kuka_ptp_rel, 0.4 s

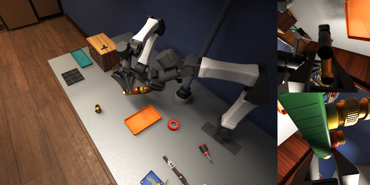R joints 15 -40 144 6 63 35, 316 -130 199, 70 65 -30, -34 67 66, 36. L joints 64 -4 99 37 91 31, 221 -75 211, 34 -66 -67, 62 69 -37, 37. Camera 650 305 807, -45 -49 -75, -74 67 0

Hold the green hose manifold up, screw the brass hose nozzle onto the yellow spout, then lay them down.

R: GRIP(25.6)
L: PTP_REL {A1 -4.23, A2 -4.64, A3 8.33, A4 -4.01, A5 -2.94, A6 45.41}
L: GRIP(37.2)
